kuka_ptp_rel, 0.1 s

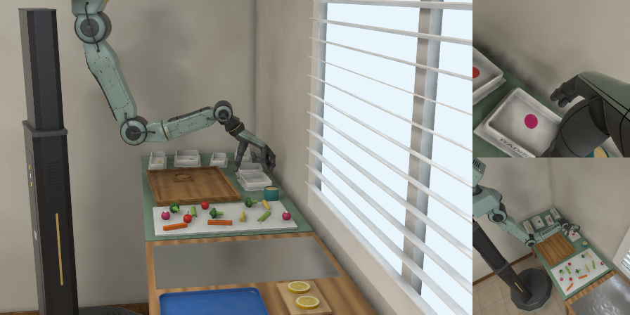R joints 26 14 95 8 -73 -12, 626 -218 79, -1 0 -100, 97 -24 -1, 115, tips 19 -13 147, 30 125 149, 8 126 150, -13 48 80. Torso joints 767. Base. Camera -500 -2372 743, 43 87 -25, 90 -44 0

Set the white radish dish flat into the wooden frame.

PTP_REL {A1 -0.69, A2 0.33, A3 -1.28, A4 -0.39, A5 1.02, A6 0.59}
